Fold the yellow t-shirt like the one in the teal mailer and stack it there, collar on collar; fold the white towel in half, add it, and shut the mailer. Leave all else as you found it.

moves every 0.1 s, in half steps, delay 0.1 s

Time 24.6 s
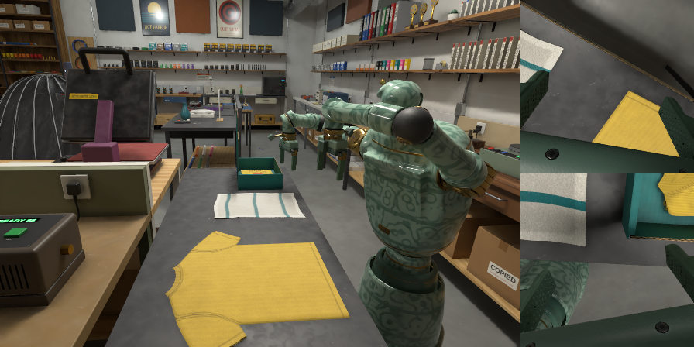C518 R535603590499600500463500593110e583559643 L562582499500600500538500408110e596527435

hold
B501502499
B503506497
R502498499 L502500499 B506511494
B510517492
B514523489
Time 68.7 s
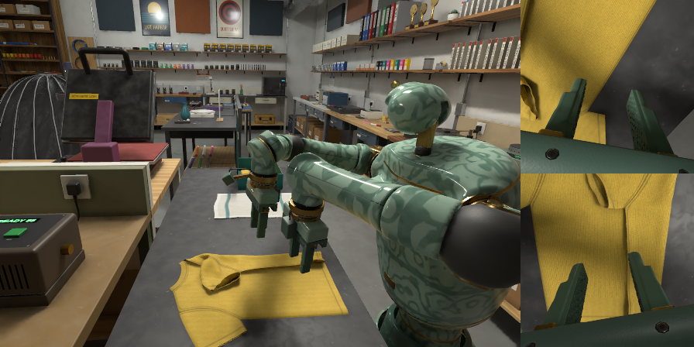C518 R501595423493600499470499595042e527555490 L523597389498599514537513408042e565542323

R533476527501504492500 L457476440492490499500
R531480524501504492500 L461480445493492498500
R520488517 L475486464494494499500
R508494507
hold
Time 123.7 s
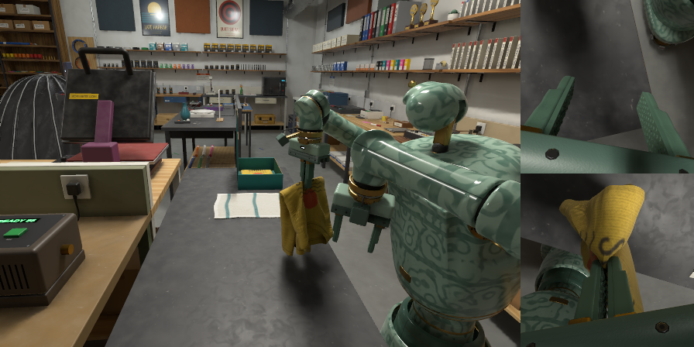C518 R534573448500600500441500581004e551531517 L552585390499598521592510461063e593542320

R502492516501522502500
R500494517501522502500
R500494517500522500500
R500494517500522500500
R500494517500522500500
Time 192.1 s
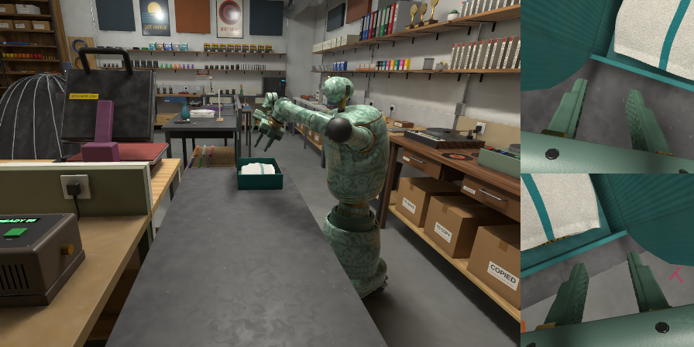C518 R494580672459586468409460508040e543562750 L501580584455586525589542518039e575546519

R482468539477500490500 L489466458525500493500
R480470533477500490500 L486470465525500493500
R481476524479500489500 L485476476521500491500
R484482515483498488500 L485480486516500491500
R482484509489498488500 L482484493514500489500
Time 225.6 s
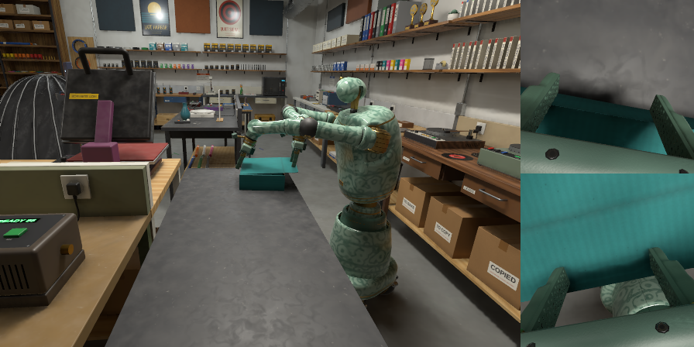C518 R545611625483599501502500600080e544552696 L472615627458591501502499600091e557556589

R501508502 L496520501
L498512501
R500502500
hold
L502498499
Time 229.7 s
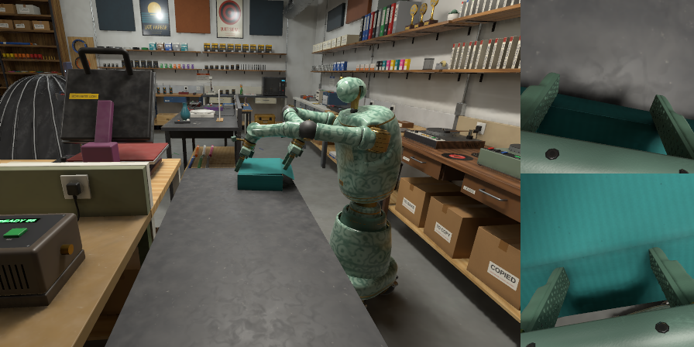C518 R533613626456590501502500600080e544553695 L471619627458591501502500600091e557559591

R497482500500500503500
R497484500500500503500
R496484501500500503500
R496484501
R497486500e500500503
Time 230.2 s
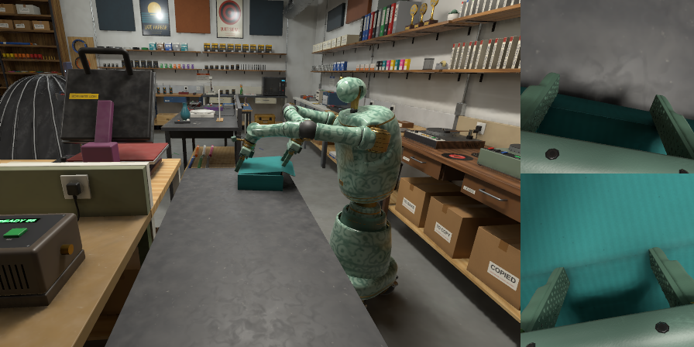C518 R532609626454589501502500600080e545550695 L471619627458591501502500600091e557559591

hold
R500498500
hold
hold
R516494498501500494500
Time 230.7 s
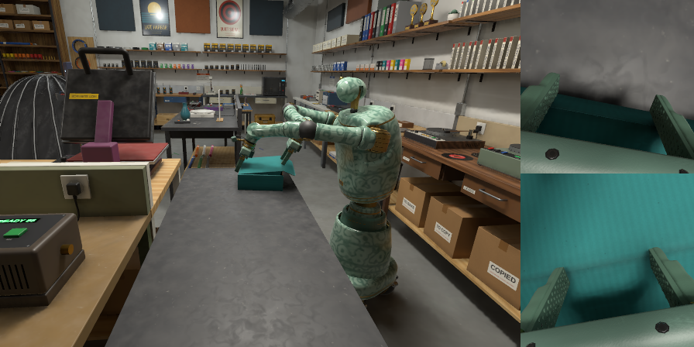C518 R531607626453588501502500600080e545550695 L471619627458591501502500600091e557560591

R532492499500500487500
R542492496498500481500
R545496496499500478500
R549500498499502476500
R552504499499502476500
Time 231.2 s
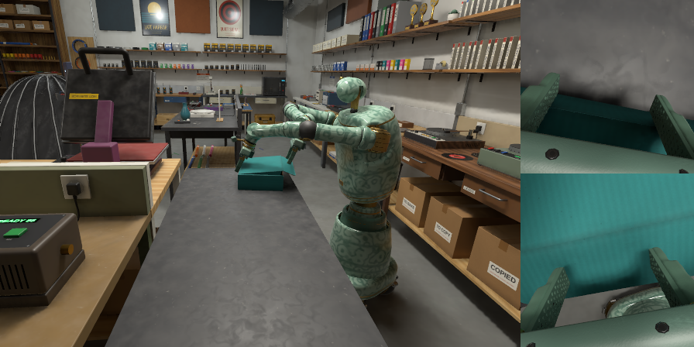C518 R540606625466594501502500600080e546548695 L472619627458591501502500600091e557560591

R552512499499500473500
R547522499501500474500e493526500
R534532499500500477500
R522538499498500481500
R510546500498500484500
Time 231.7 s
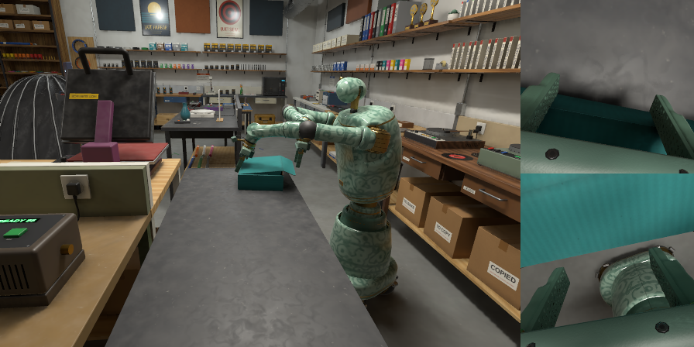C518 R551612624487599501503500600080e545552694 L472619627458591501502500600091e557560591

R506550501500500487500
R503534500
R503512500
hold
hold
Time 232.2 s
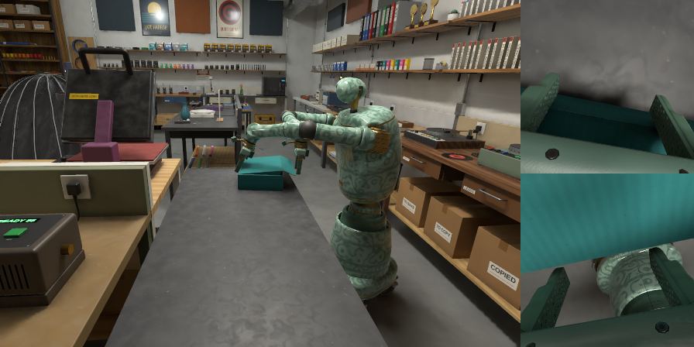C518 R552620625494600501503500600080e543559695 L472619627458591501502500600091e557560591

R494496499499500498500
R490494500
R487492500
R486492501
R484492499
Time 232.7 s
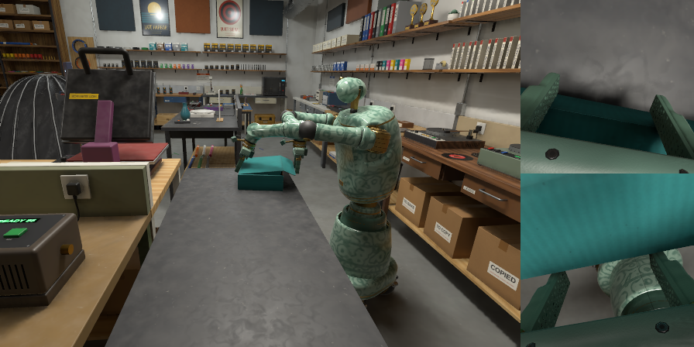C518 R549619625495600500503500600080e543559696 L472619627458591501502500600091e557560591

R481492502
R478492501 L503498500
R478492501
R476492501
R476492501
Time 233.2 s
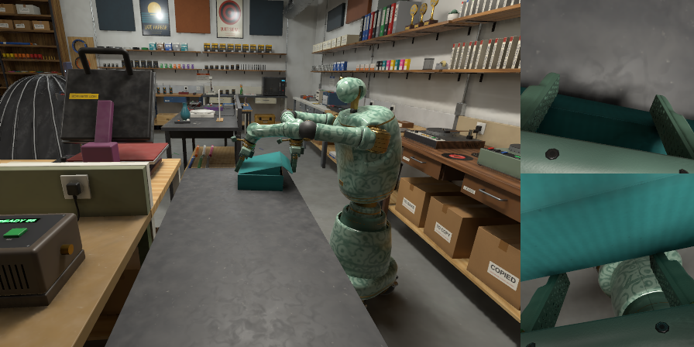C518 R545617625495600500503500600080e543559696 L471619627458591501502500600091e557560591

R474490502
R474490502
R474488502e500506503
R476490501
R476490501
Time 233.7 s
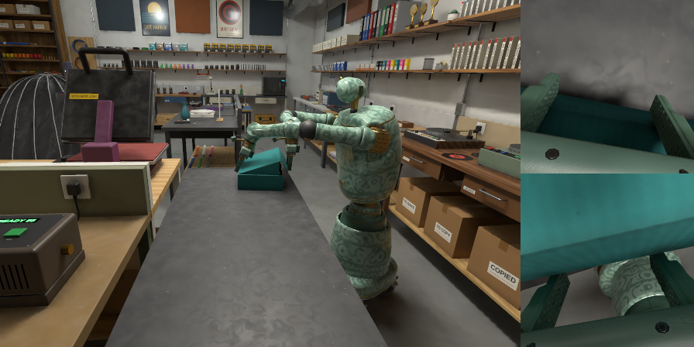C518 R539615625496600500503500600080e543559697 L471619627458591501502500600091e557559591

R476492501
R478494501
R480496500
R480496500
R481496502
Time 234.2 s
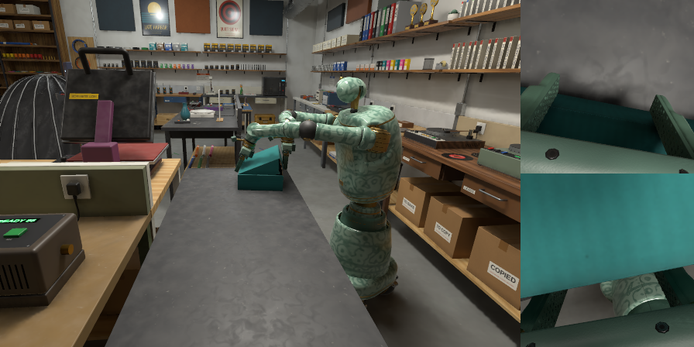C518 R534613625495600500503500600080e543559697 L471619627458591501502500600091e557559591

R483496500
R483498500e499514498
Re499516498
hold
hold
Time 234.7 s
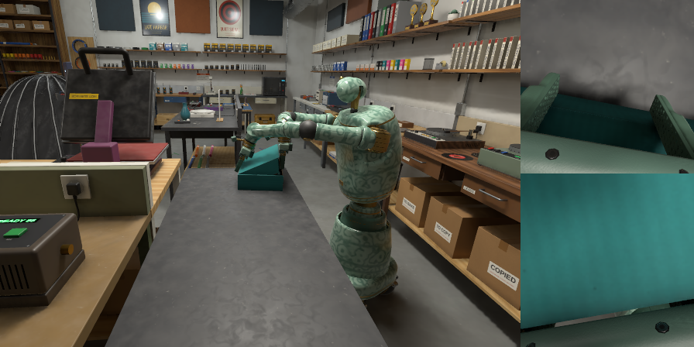C518 R530613625495600500503500600080e543561696 L471619627458591501502500600091e557559591

R507496500
R516494501500500503500
R520492500
R521490501501500504500
R526488501499500506500
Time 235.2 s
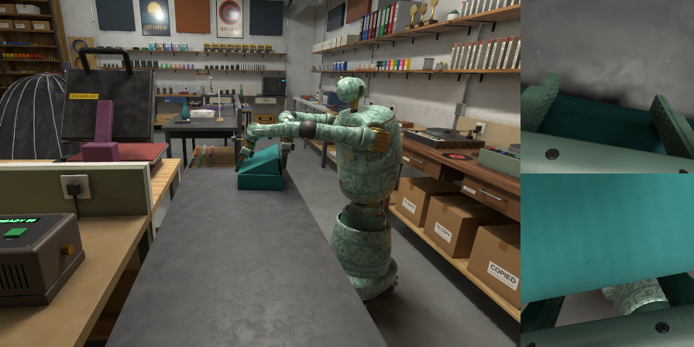C518 R533612625494600500503500600080e543560697 L471619627458591501502500600091e557559591

R527486499500500507500
R527484499500500507500
R527484499500500507500
R524488499500500507500
R523490500502500509500
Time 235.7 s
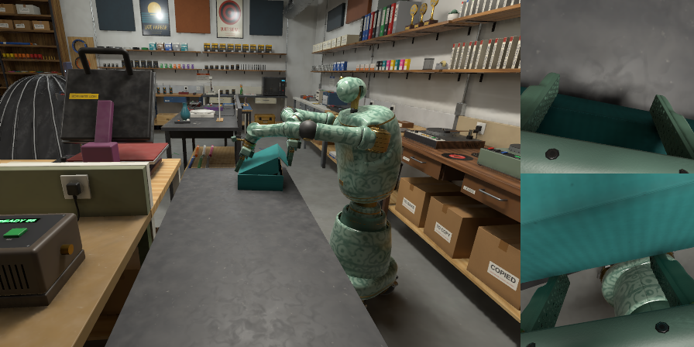C518 R540608625488599500504500600080e544555697 L471619627458591501502500600091e557559591

R520492500502500509500
R517492500500500507500
R512494499
hold
hold
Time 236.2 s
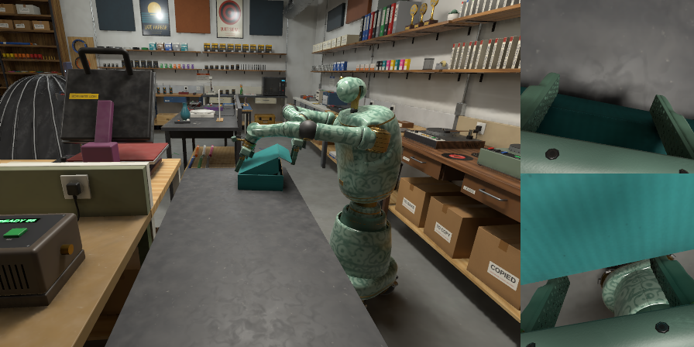C518 R544607625482598501504500600080e545551696 L472619627458591501502500600091e557559591

hold
R506492501498498501500
R510484500500498503500
R510480500500500503500
R509480498
R504480499500500503500
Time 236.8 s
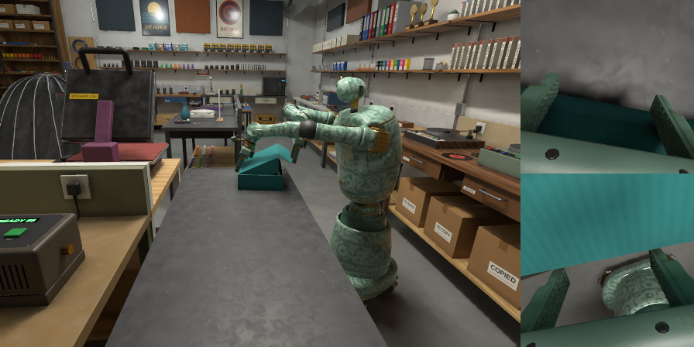C518 R545605625481598500503500600080e545549696 L472619627458591501502500600091e557559591

R503478500e503490498
R503478500501500504500
R500476500501500504500
R493474500501500504500
R487476500501500504500
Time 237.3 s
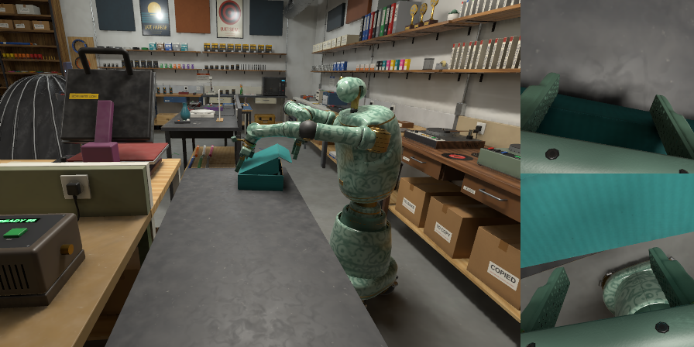C518 R546599625478598500503500600080e546545695 L472619627458591501502500600091e557559591

R481486502499500506500
R478496501499500506500
R476508501
R477514500
R480518500500500503500
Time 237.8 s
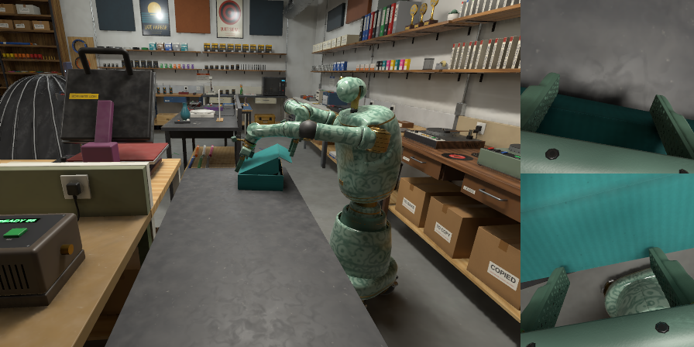C518 R541597625475597500503500600080e547544696 L472619627458591501502500600091e557559591

R483520500
R481518502
R481516502
R481512502
R480510500e494522502
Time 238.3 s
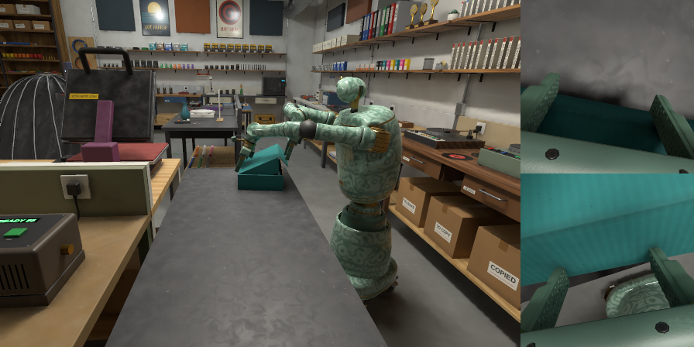C518 R536601625474597500503501600080e545548696 L472619627458591501502500600091e557559591

R480508500
R481510502
R481510502
R483510500
R487508500
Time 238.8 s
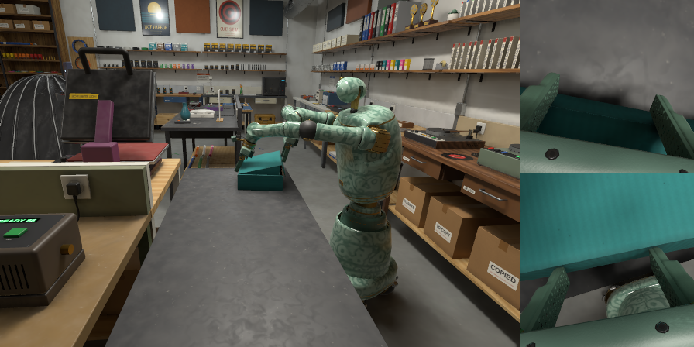C518 R531604625474597500503501600080e544552697 L471619627457590501502500600091e557560591

R488504501
hold
hold
hold
Re497518500
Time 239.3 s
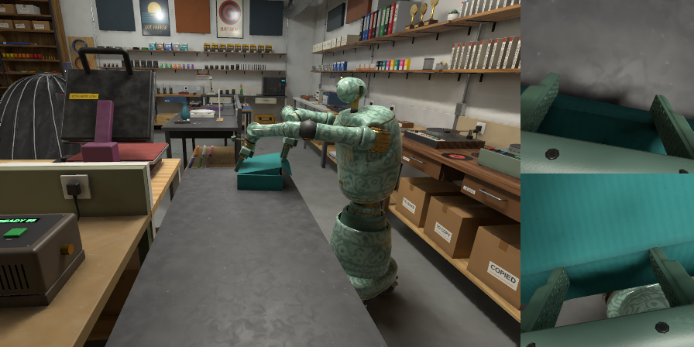C518 R531605625475597500503501600080e544553697 L471618627457590501502500600091e557560591

Re494538499
Re493552498
R499500498e494556492
R509500498502500499500e498532494
R520502500502500496500e500502497
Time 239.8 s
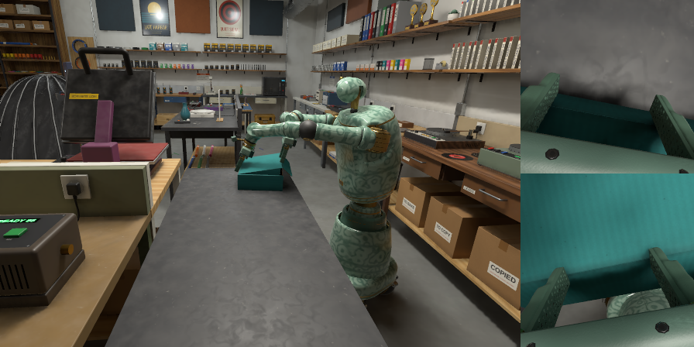C518 R530605625474597500503501600080e543562696 L471619627458591501502500600091e557559591

R528502501501500494500
R531502501501500494500
R531504501501500492500
R533506500500500490500
R537514499500500490500
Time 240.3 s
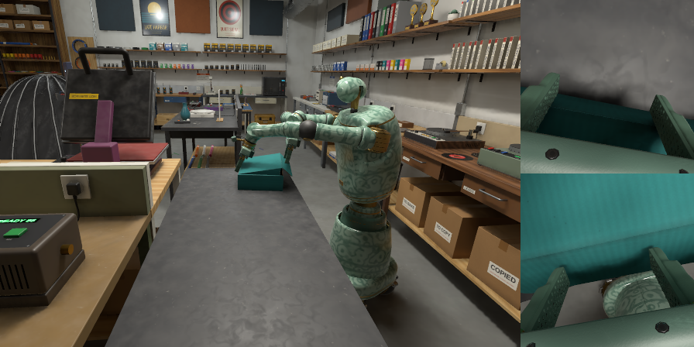C518 R537606625480598501503499600080e543562696 L472619627458591501502500600091e557559591

R540520500500500490500
R537526499500500487500
R529530498500500487500
R519538498500500490500e498540501
R512544499500500493500
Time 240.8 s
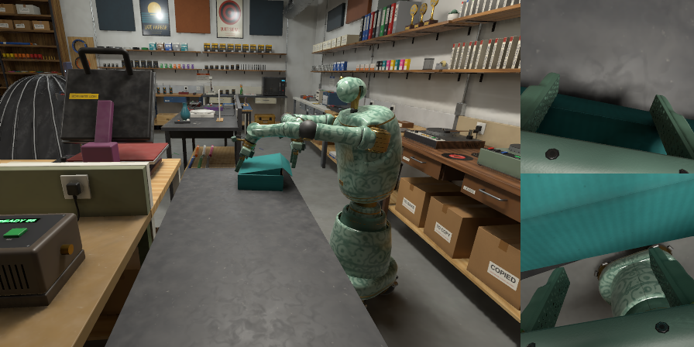C518 R545612625490599501503499600080e543564695 L472619627458591501502500600091e557559591

R503536500498500494500
R493520500
R483504500
R474496502500500500500
R471490502
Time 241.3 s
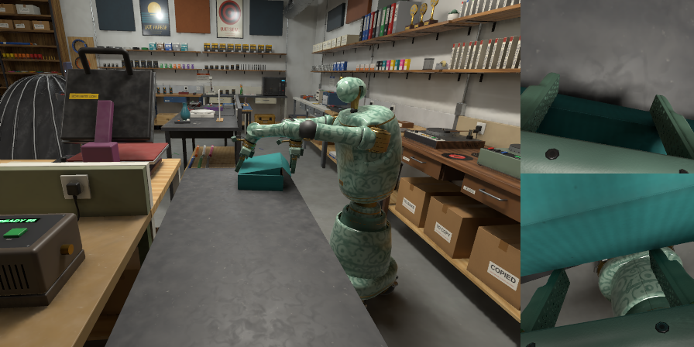C518 R544619625494600500503500600080e543572696 L472619627458591501502500600091e557559591

R473486501
R476482501
R477482500
R477484500
R478488501
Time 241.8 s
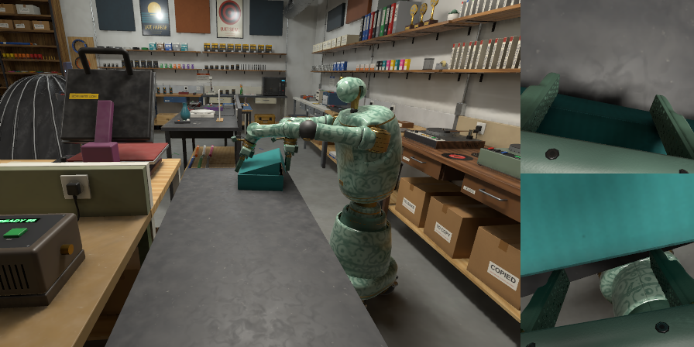C518 R537615625494600500503500600080e543570696 L472619627458591501502500600091e557559591

R478492501
R480496500e500508497
R480496500e501512494
R483498500e501514494
R483498500e501516494
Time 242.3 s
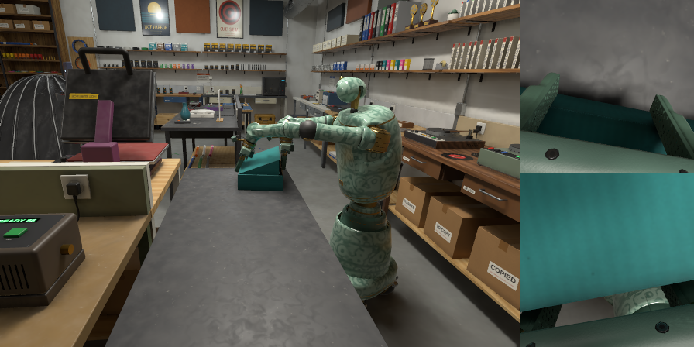C518 R532614625494600500503500600080e543570696 L472619627458591501502500600091e557559591

R483500500e501516494
Re501512494
R496500501
hold
hold
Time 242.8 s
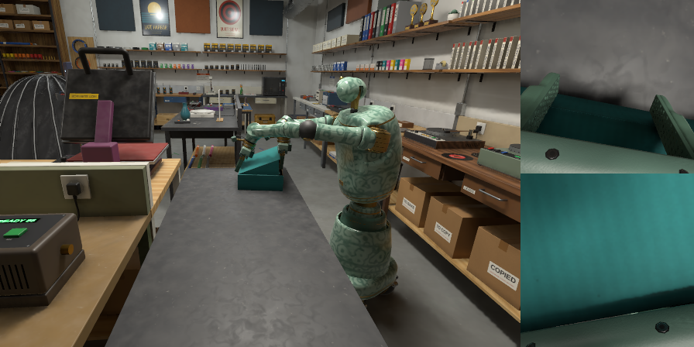C518 R529614626494600500503500600080e543573695 L472619627458591501502500600091e557559591

R500500500 L500504500
R500500500500498500500 L498510501
L496516501
R502500499501498502500 L493520500
R503500500501500504500 L493522500
R502500499499500506500 L494524502
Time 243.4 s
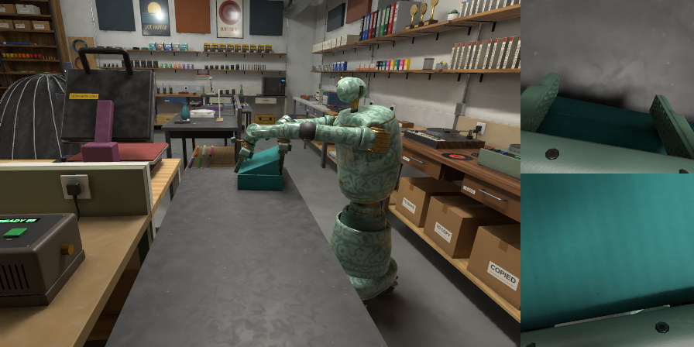C518 R529613626493600501503500600080e543573695 L470620627458591501502500600091e557562593

R500502500 L493528500
R500504500501498504500 L493532500
R500504500500498507500 L493534500
R502500499499500508500 L497518502
R504496499499500508500 L501508502
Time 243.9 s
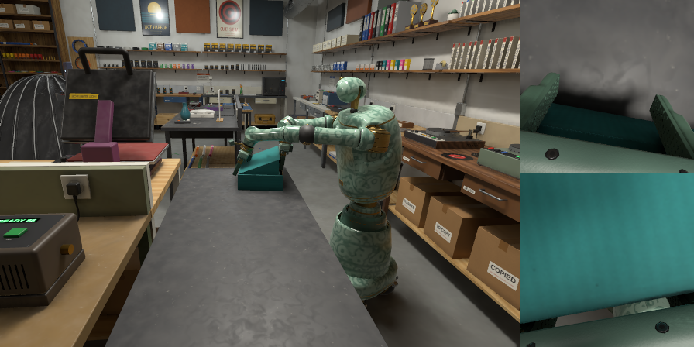C518 R529614626489599501503499600080e543573695 L468624627458591502502499600091e557566596

R503496500500500507500 L501510502
R500498500500498507500 L498512501
L498514501
R503500500501500504500 L498512501
R503498500499500506500 L498512501
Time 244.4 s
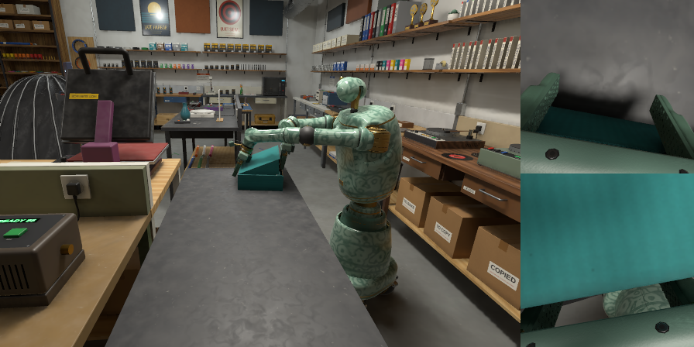C518 R530613626483599501503500600080e543572696 L468625627458591501502499600091e558568599

L498512501
R500500500501498504500 L497512502
hold
hold
R497498500500500500500
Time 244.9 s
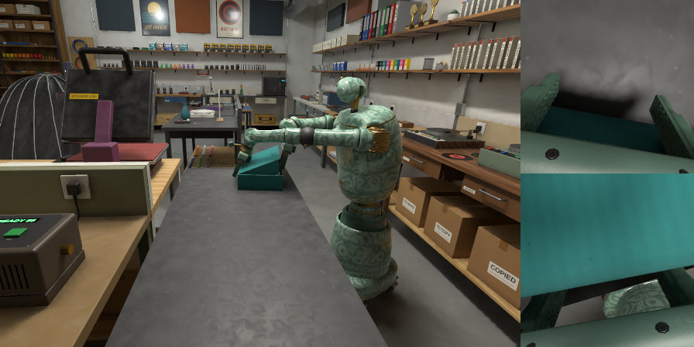C518 R531614625480598501503500600080e543572696 L468625627459591501502500600091e558569601

hold
R498498501500500500508
R500498500
L496512501
hold
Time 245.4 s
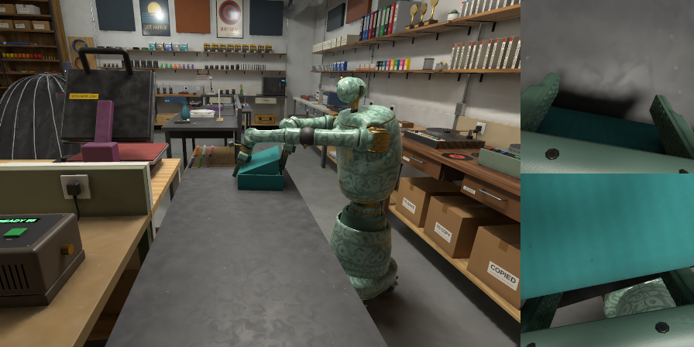C518 R531613625480598501503500600088e543572696 L468626627459591501502500600091e558569601

R498500501500498500508
L496512501
R500500500500500500507
L496514501
R500500500501500502507
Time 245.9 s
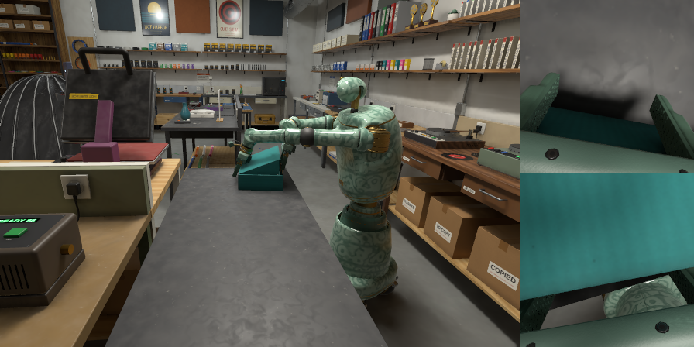C518 R531614625480598500503500600102e543572696 L468626627459591501502499600091e558569601

hold
hold
R500498500 L494512502
hold
hold
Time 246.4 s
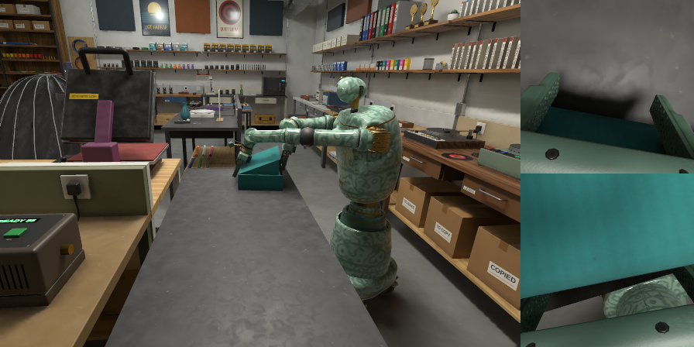C518 R531614625480598501503500600109e543572696 L468626627459591501502499600091e558570602

hold
R499500508500500500491
R499500516500500500478
R499498521
R498498524499500498489
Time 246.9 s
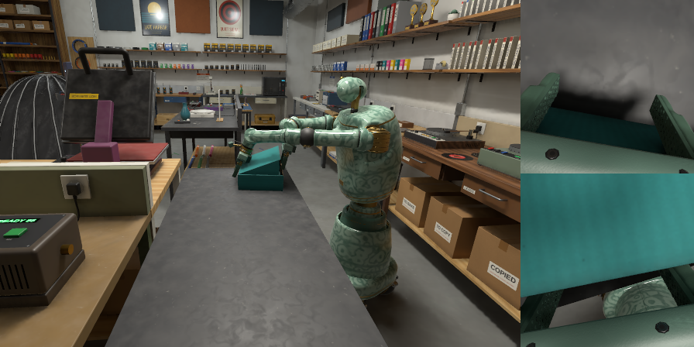C518 R531614627480598501503500600087e543572697 L468626627459591501502499600091e559570602

R499498526e499506526
R498498524500500497489e500506523
R499498521501500494500e499502518
R497496520501500492492
R498494517500500490500
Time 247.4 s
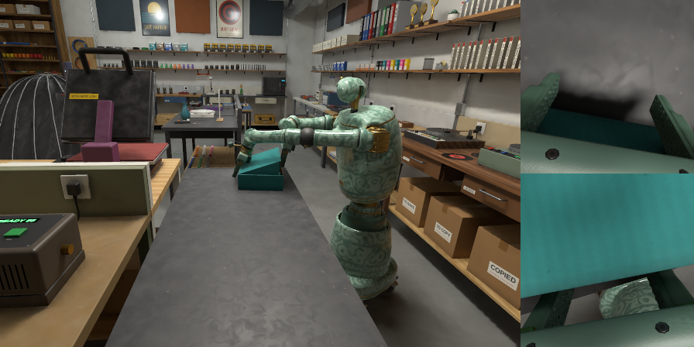C518 R531613633482598500503500600066e542572703 L468626627459591501502499600091e558570602

R498492514500500490494 L497508502500500503500
R498492511500500490500
R499492508500500493494 L498508501
R498494507501500494500
R499494506501500494494
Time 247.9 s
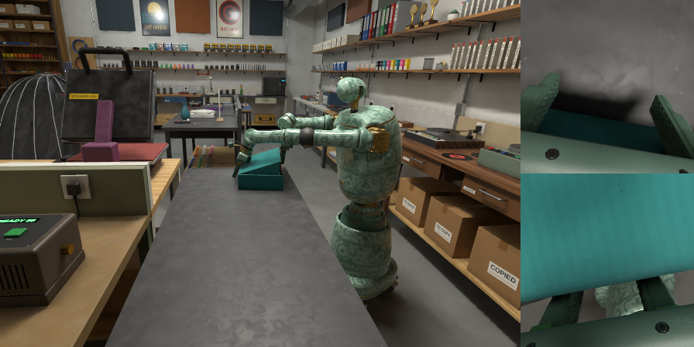C518 R531611636491600500503500600046e542571706 L468626627459591501502499600091e558570601

R499492506
R498492504
hold
hold
hold
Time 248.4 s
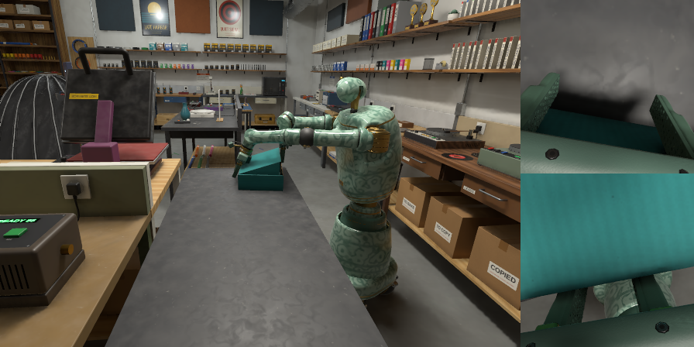C518 R531610637494600500503500600040e542570707 L468627627459591501502499600091e558570601

R500502500501500504500 L497508502
R500506500500502507500
R500508500500502507500 L496510501
R500510500499500506500
R500510500499500506500 L496512501
